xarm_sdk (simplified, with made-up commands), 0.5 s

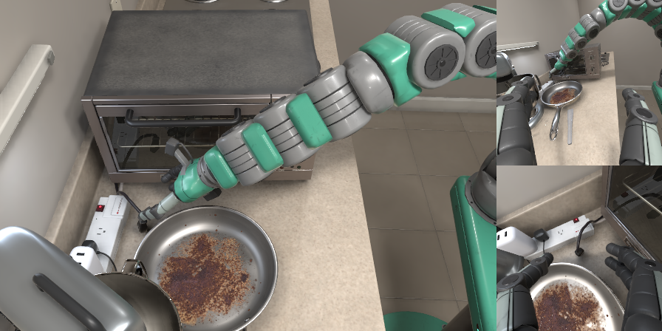R 807 35 1024, 72 -2 -70, -19 -97 -17, 78, tips 0 -48 146, 12 47 146, -12 47 147. L 400 383 1163, 46 -88 -7, -87 -44 -22, 126, tips 0 75 145, 12 -74 147, -12 -74 147. Camera 565 481 1684, 10 -64 -76, -99 -17 1
right.set_servo_cartesian([807.2, 35.3, 1024.0, -166.1, -44.2, -21.0])
right.set_gripper_position(529)
right.move_thumb(0.0, -48.2, 145.7)
right.move_index(11.5, 47.3, 146.4)
right.move_middle(-11.5, 47.4, 146.8)
left.set_servo_cartesian([400.3, 383.5, 1163.2, -107.7, -76.8, -135.1])
left.set_gripper_position(850)
left.move_thumb(0.0, 75.2, 145.4)
left.move_index(11.5, -74.1, 146.5)
left.move_middle(-11.5, -74.1, 146.5)

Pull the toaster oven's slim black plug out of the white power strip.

right.set_servo_cartesian([775.5, 53.6, 1065.1, -167.0, -46.4, -19.9])
right.set_gripper_position(538)
right.move_thumb(0.0, -48.8, 145.7)
right.move_index(11.5, 48.1, 146.4)
right.move_middle(-11.5, 48.1, 146.7)
left.set_servo_cartesian([400.5, 383.4, 1163.1, -107.7, -76.8, -135.0])
